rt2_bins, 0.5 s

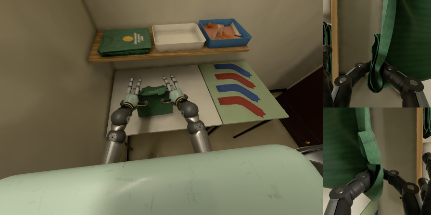R 562 -97 1073, 88 26 -40, 41 0 91, 0, tips 0 -11 146, 23 78 145, 0 8 147, -23 78 145. L 559 84 1073, 88 -26 -40, -41 0 -91, 0, tips 0 9 146, 23 -78 145, 0 -9 148, -23 -87 142. Base. Head -6 59. Camera 127 -7 1604, 51 -6 -86, -11 -99 0

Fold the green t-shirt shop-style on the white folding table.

0 125 128 129 128 128 128 255 128 128 128 128 128 128 128 128 128 128 128 128 125 128 129 128 128 128 255 128 128 128 128 128 128 128 128 128 128 128 128 142 128 128 128 128
